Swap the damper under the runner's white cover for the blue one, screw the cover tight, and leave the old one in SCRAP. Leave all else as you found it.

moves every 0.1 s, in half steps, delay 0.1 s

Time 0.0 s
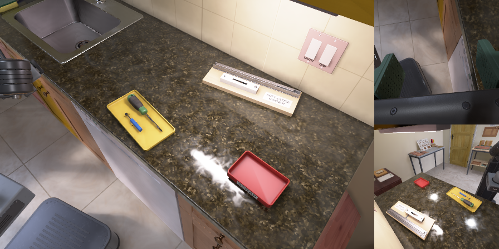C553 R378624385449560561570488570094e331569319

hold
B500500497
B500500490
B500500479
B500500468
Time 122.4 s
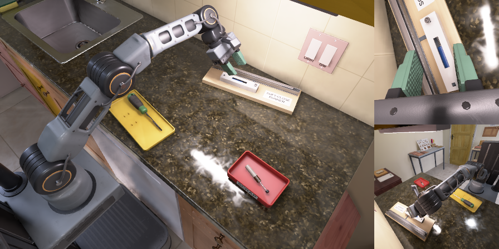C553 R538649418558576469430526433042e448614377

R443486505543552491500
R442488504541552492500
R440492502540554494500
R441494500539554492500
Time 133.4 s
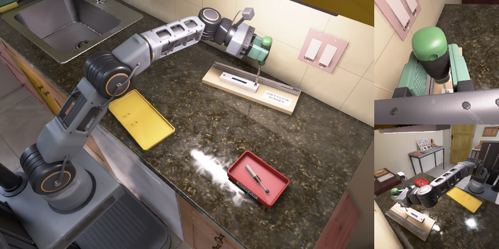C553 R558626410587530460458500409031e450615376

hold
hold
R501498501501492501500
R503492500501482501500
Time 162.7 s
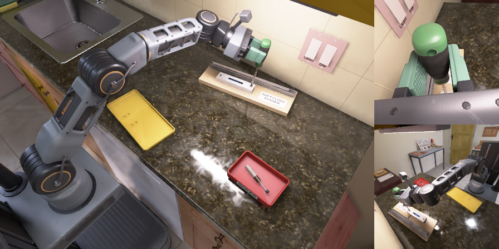C553 R556627408588530463461499408030e447609373

R507488502503464497500
R507488507501442499500
R504492510500424500500
R502496511499410499500
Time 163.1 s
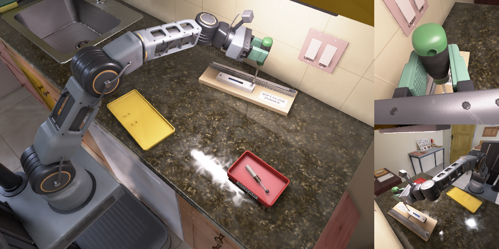C553 R557626409594530484483501401030e443601366

R499498514499404499500
R495502515500402500500
R494502514499402499500
R495496512499404499500
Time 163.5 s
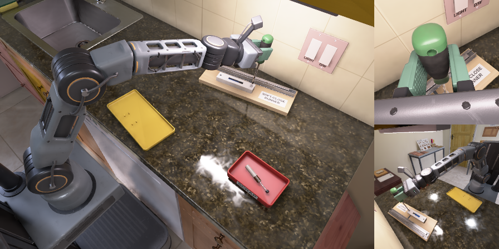C553 R557626412582530548550501414030e440593353

R492500510497410500500
R491502505499420499500
R493504501500442500500
R496508501500464500500
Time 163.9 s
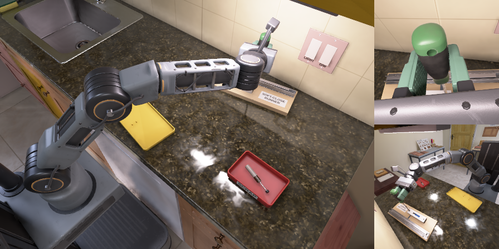C553 R555626414530531590595501468030e459609348

R499508501501486499500
R503512500501506499500
R504508499499528499500
R507508496497548500500
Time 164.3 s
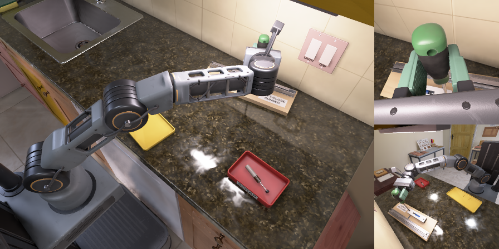C553 R554627414523529593597501476030e461611348

R506506492500562500500
R505508490499568501500
R506508492497570505500
R507508493498572507500
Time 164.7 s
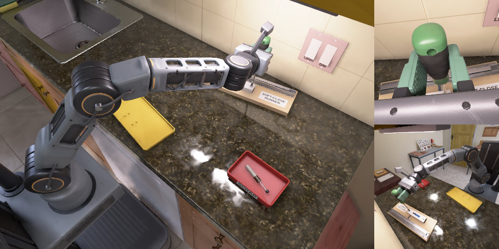C553 R556627413560529575578500437030e447597349

R503508492500572506500
R500508492500570503500
R498508491503570500500
R496506490503572500500
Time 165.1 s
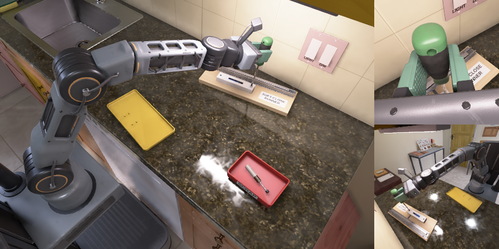C553 R557628411589531533535500406030e440594355

R498506491504572502500
R497506494504568502500
R497504497504562502500
R499504499504554499500
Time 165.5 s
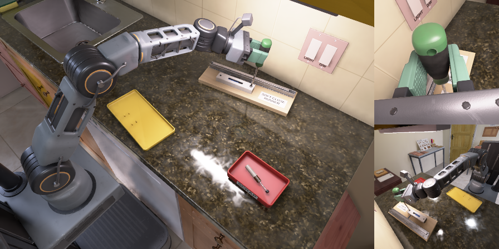C553 R556627409594530483482499402030e443601366

R499504501504534499500
R500504503
hold
R501504504504500499500
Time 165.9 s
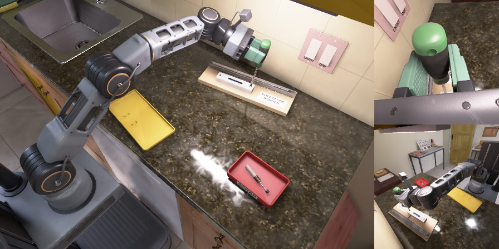C553 R556627408586530458457499410030e448611374

hold
hold
R503498503503492500500
R504492502503484500500
R504488502504466499500
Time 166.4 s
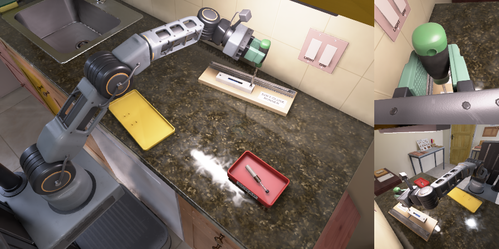C553 R556627408587531462460499408030e447608372

R504488507501444499500
R504492510499424499500
R504496513499410499500
R501498516500404500500
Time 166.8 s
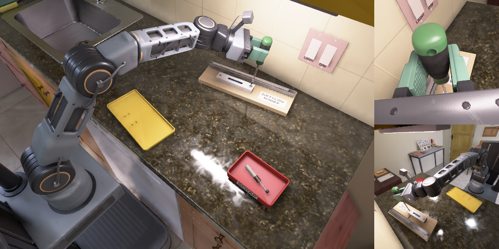C553 R557626409595530497496501400030e441597362

R496500517500402500500
R494502514499402499500
R492498512499402499500
R492500510499410499500
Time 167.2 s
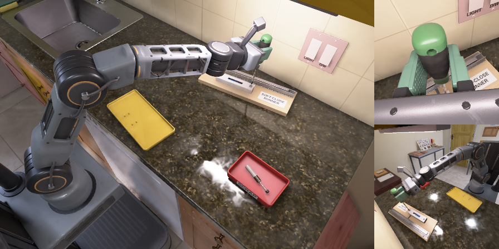C553 R556626413573530561564501423030e442594351

R493502507499420499500
R491504502499440499500
R494508500500462500500
R497508500
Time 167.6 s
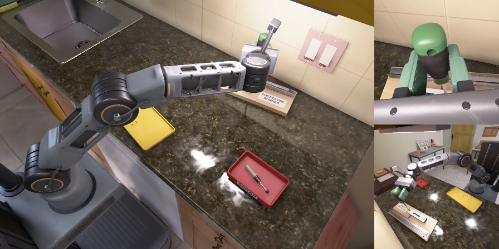C553 R554626414524531592597501474030e460610348

R501512499500504500500
R504508499500526500500
R507506496500546500500
R507508493499560501500
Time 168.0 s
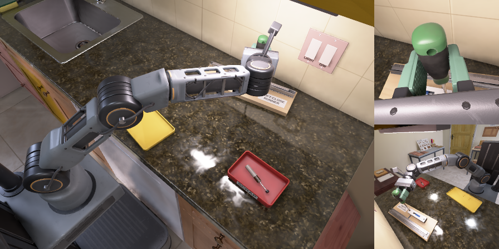C553 R554627414533529590594501465030e454603348

R506508492497568503500
R506508492497570505500
R506510492498572507500
R503510492500572506500
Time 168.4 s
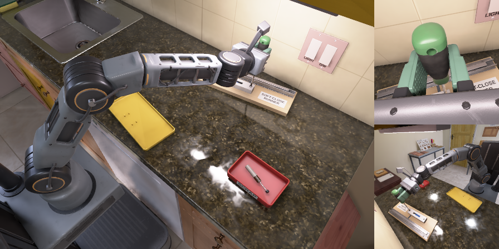C553 R556628413572530562565501424030e442594351

R500508492500570503500
R496508490501570501500
R495508488503572500500
R496506490503572500500
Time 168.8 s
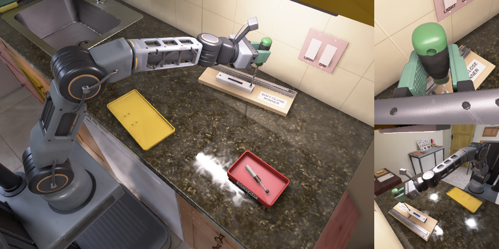C553 R556628410594530516516500401030e439595360

R496506493504570502500
R497506494504564502500
R497504497503554500500
R499500499504530499500
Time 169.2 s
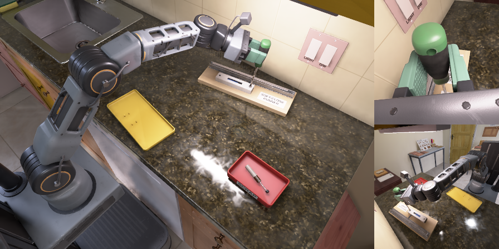C553 R555627408590530468467499406030e446607372

R503492500504502499500
R508488503504472499500
R507488507501446499500
R505492509500426497500
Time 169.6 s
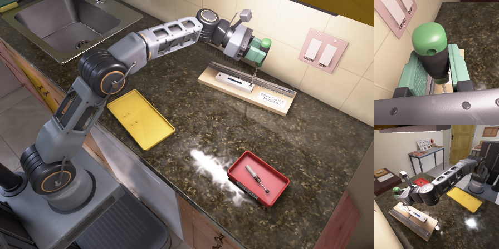C553 R556626408592531475473501404030e443601367

R504496513499410499500
R501498516499404499500
R496500514500404500500
R494502514499402501500
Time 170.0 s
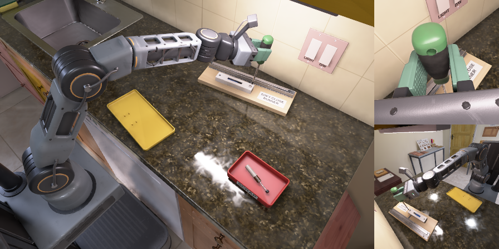C553 R557625411591529529530501405030e439594356

R492496512500402497500
R490500509499408499500
R491502508499418499500
R493504504499438499500
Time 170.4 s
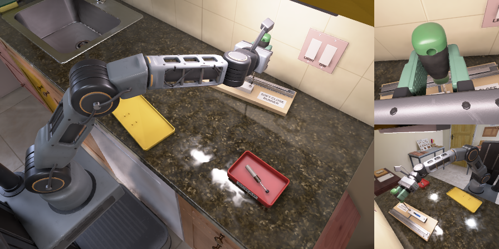C553 R555626414543530585589501454030e454604348

R494508500500460500500
R497508500500482500500
R501510501500502500500
R503510500500524500500
